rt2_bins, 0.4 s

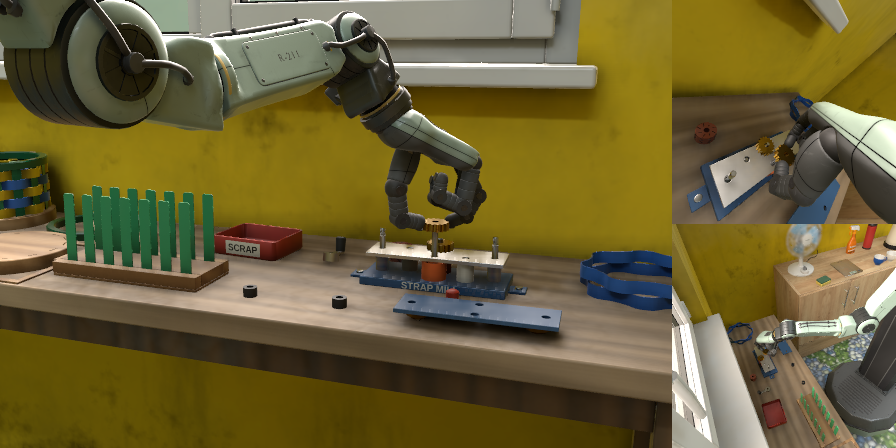R 580 -384 75, 1 -2 -100, 29 -96 2, 13, tips 23 34 128, 23 79 130, 8 54 75, -14 51 68. Camera -351 -340 304, 97 9 -23, 9 -100 0

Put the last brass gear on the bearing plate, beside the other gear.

0 128 128 118 128 128 128 255 128 128 128 128 128 128 128 128 128 128 128 128
